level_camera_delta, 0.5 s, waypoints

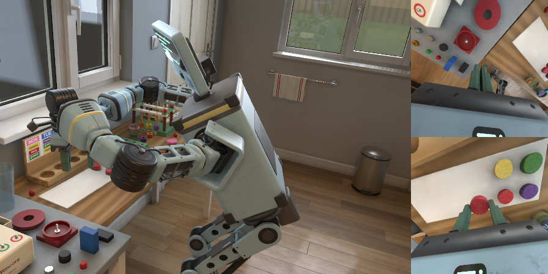R -398 749 1390, -1 100 1, 46 0 89, 40. L -377 559 1006, 0 100 -1, -5 1 100, 3. Base. Camera 832, 3 39 92, 100 -9 0

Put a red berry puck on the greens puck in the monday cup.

R529483690499541499496 L500500500500500500504 B500500500
